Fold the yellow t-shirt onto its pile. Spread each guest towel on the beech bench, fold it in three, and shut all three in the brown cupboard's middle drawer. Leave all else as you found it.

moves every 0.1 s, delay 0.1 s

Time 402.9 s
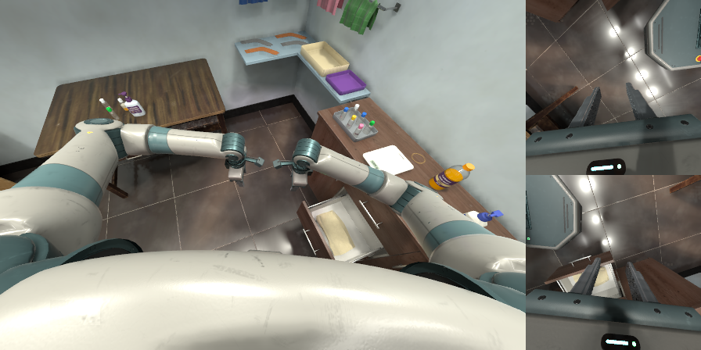C560 R532673338501599514508486599055e606620297 L476674343501599513492513401055e389591322 E504560

B480486580
B480487577
B481488574
B483488570
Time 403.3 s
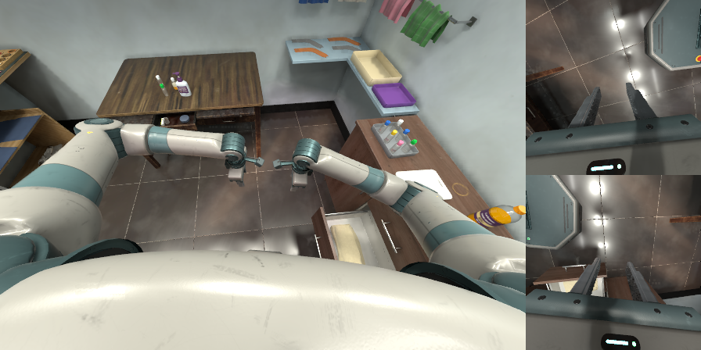C560 R531673338501599514508486599055e608620295 L476674343501599513492513401055e392591327 E504560

B483488567
B484489563
B485490558
B487491553
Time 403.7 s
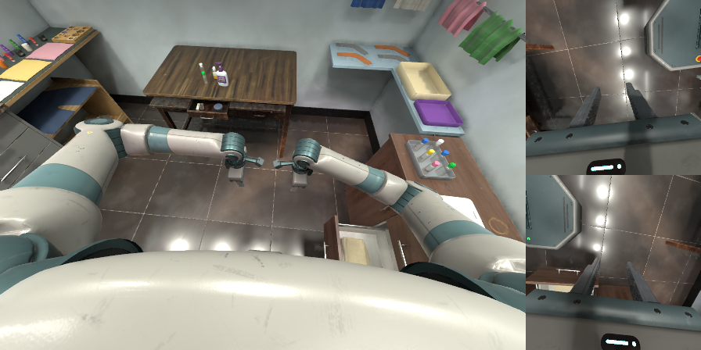C560 R531673338501599514508486599055e608620295 L476674343501599513492513401055e392591327 E504560

B488492549
B489493544
B490494538
B492495532
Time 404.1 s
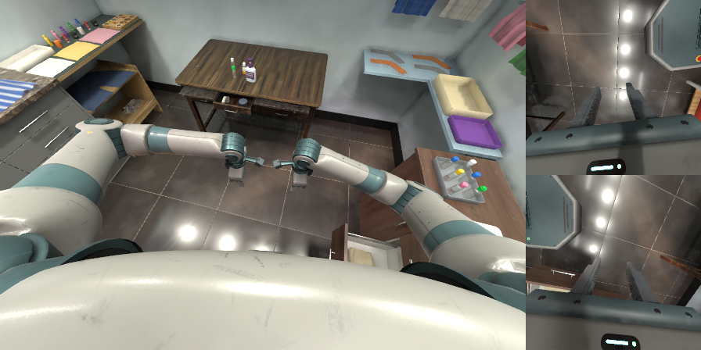C560 R531673338501599514508486599055e608620295 L476674343501599513492513401055e392591327 E504560

B493496527
B494497521
B496498515
B498498509
